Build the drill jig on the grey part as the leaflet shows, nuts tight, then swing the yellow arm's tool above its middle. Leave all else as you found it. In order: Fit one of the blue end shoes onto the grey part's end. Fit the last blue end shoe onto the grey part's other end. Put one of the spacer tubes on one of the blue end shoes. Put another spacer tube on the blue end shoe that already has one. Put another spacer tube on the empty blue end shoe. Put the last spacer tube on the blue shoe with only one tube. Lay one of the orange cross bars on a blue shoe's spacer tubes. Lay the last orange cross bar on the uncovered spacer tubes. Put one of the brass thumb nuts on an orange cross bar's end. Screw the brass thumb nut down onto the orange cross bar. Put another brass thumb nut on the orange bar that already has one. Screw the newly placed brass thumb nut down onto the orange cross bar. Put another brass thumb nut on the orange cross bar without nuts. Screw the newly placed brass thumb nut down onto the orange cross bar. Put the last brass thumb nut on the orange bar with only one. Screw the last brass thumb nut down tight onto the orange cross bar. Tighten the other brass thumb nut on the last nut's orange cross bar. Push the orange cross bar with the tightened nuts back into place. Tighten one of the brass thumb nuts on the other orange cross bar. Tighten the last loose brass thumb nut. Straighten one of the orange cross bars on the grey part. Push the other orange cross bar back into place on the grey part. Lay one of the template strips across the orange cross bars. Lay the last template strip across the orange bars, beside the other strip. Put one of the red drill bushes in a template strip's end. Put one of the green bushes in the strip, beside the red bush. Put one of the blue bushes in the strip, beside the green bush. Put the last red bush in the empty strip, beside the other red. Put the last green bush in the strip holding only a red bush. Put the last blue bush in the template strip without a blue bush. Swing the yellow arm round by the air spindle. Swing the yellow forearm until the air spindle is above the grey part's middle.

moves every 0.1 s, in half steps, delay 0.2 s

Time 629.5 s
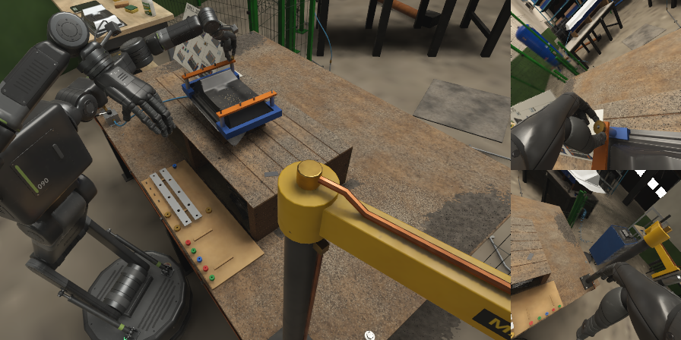C546 R431613399500600500594500466096t515488623i521606624m504606625r487607622l472604602e367594345 L463673591500600500454500411012t515472625i515436626m506455575r490459567l478460560e378642546

Lt494491499i506508498
Lt494490499i506509498
Lt495489499i505510498
Lt497489499i503510498
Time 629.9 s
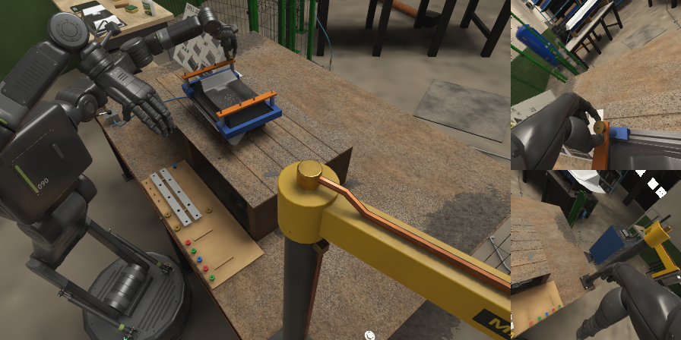C546 R431613399500600500594500466096t515488623i521606624m504606625r487607622l472604602e367594346 L463673591500600500454500411010t509471625i522437626m506455575r490459567l478460560e378642546

Lt499490499
Lt496499500i502501500
Lt495501500i504499500
Lt496503500i503498500
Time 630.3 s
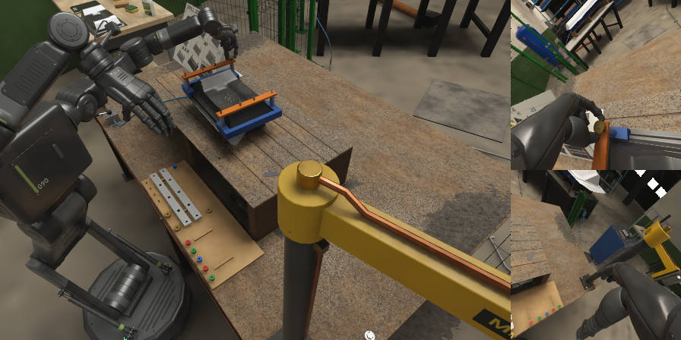C546 R431613399500600500594500466096t515488623i521606624m504606625r487607622l472604602e367594346 L463673591500600500454500411003t502466625i528441626m506455575r490459567l478460560e378642546

Lt502506500i498494500
Lt510508500i490492500
Lt515508500i485493500
Lt514504499i488497500
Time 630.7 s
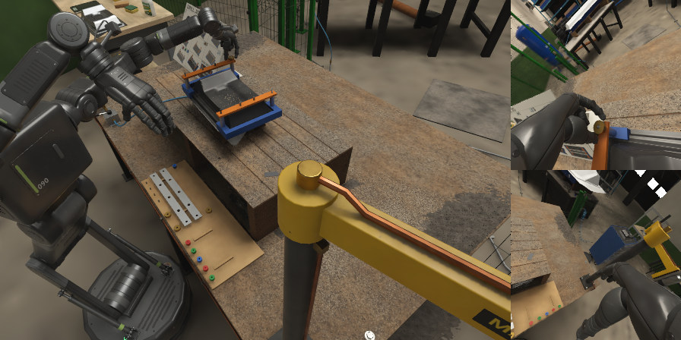C546 R431613399499600500594500466096t515488623i521606624m504606625r487607622l472604602e367594346 L463674591500600500454500411010t500470625i529437626m506455575r490459567l478460560e378642546

Lt509499499i494502499
Lt504494499i499506499
Lt501491499i501509499
Lt499493499i501508499
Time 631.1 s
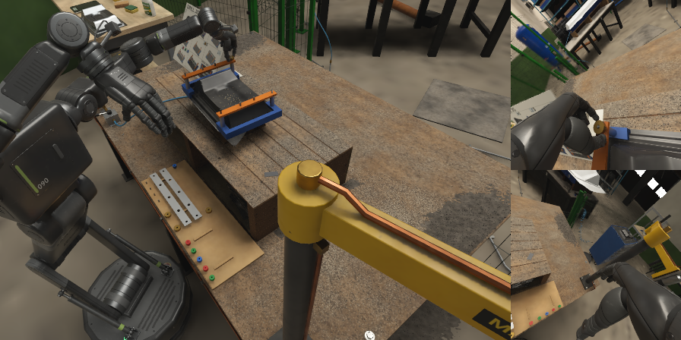C546 R431613399500600500594500466096t515488623i521606624m504606625r487607622l472604602e367594346 L463674591500600500454500411015t516475624i515434625m506455575r490459567l478460560e378642546

Lt498493499
Lt496493498i502507498
Lt495493498i504507498
Lt494492499i505508498
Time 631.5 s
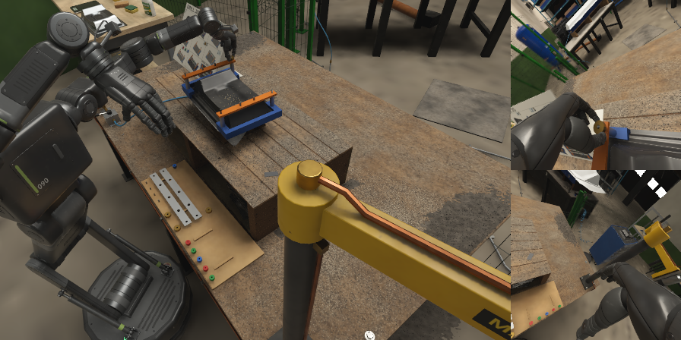C546 R431613399500600500594500466096t515488623i521606624m504606625r487607622l472604602e367594345 L463673591500600500454500411012t515472625i516436626m506455575r490459567l478460560e378642546

Lt494491499i506509498
Lt495490499i505509498
Lt496489499i504510498
Lt497489499
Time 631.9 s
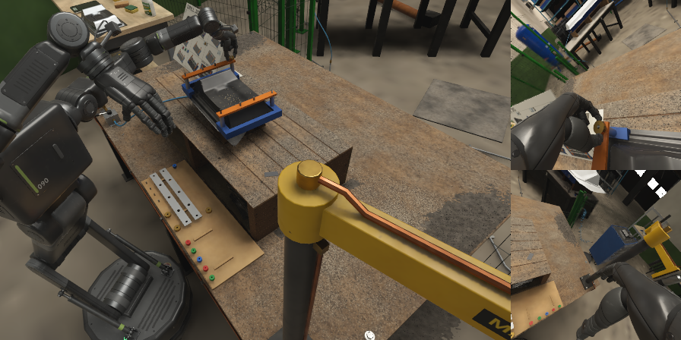C546 R431613399500600500594500466096t515488623i521606624m504606625r487607622l472604602e367594346 L463673591500600500454500411008t507470625i525439626m506455575r490459567l478460560e378642546

Lt496497500i502503500
Lt495500500i503499500
Lt496502500i504498500
Lt500504500i501496500
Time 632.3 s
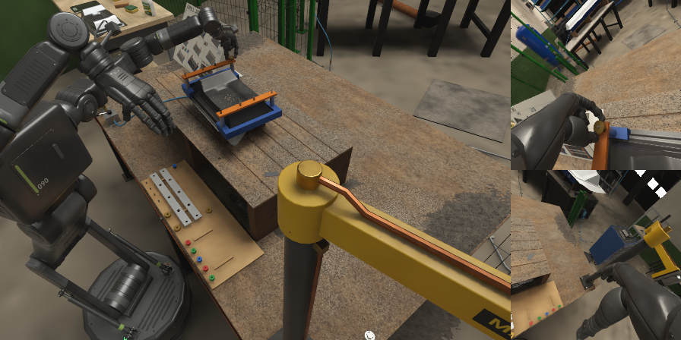C546 R431613399499600500594500466096t515488623i521606624m504606625r487607622l472604602e367594346 L463673591500600500454500411004t500467625i530441626m506455575r490459567l478460560e378642546

Lt507507500i493493500
Lt514509500i486492500
L497498497t515507499i485494500
Lt510502499i491500500
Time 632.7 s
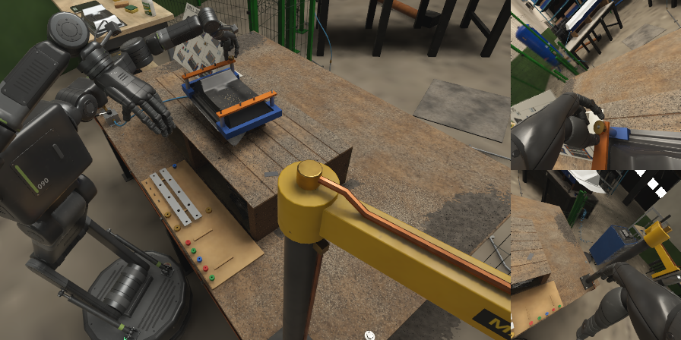C546 R431613399500600500594500466096t515488623i521606624m504606625r487607622l472604602e367594346 L463673591500600500454500411014t506473625i524434626m506455575r490459567l478460560e378642546

Lt505496499i497505499
Lt502492499i501509499
Lt501491499i501509499
Lt499493499
